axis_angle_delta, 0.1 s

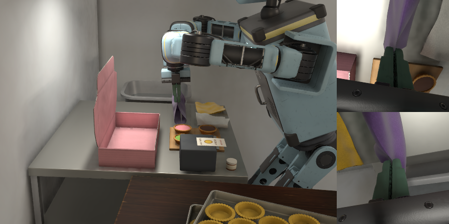R 428 -192 103, -8 -1 -100, 100 -2 -8, 2. L 430 11 103, -9 1 -100, -100 2 9, 2. Base. Camera 460 1450 580, 0 -94 -35, -100 -1 3

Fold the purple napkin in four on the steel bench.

right position: 1.7 0.0 -1.3; rotation: 0.18 0.98 0.00 1.1; gripper: 0.0
left position: 1.8 0.0 -1.2; rotation: -0.23 0.97 -0.07 1.0; gripper: 0.0
